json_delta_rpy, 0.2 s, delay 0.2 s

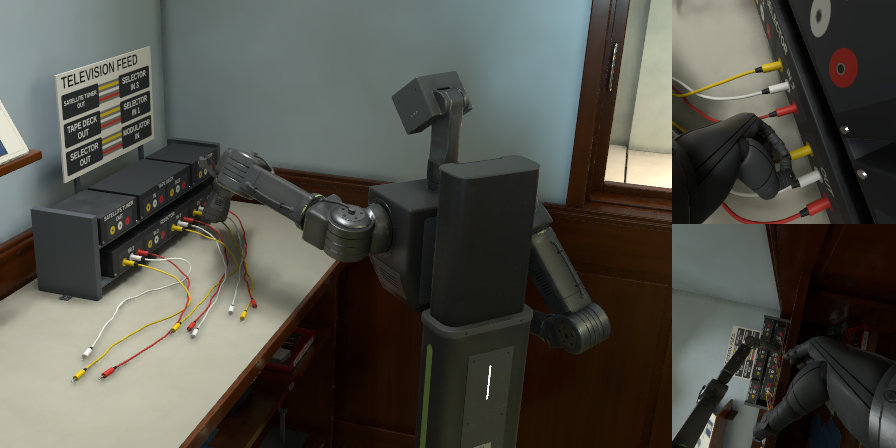R 245 -116 -5, 2 86 50, 98 8 -18, 81, tips 13 -11 103, 18 89 104, 4 90 105, -10 90 102, -23 87 86. L 723 287 46, 81 -6 -58, 48 -49 72, 0, tips 14 -31 90, 16 -45 93, 6 -38 53, -8 -35 48, -18 -35 43. Base. Camera -1417 1035 892, 82 -44 -36, -46 -89 3

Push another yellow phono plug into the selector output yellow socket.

{"left": {"position": {"x": 0.0, "y": 0.3, "z": -0.1}, "grip": 0.16, "thumb": {"thumb_x": -0.5, "thumb_y": 2.1, "thumb_z": -0.4}, "index": {"index_x": -0.2, "index_y": -1.9, "index_z": -1.0}, "middle": {"middle_x": 0.0, "middle_y": 0.1, "middle_z": 2.7}, "little": {"little_x": 0.5, "little_y": 0.7, "little_z": 1.0}}}
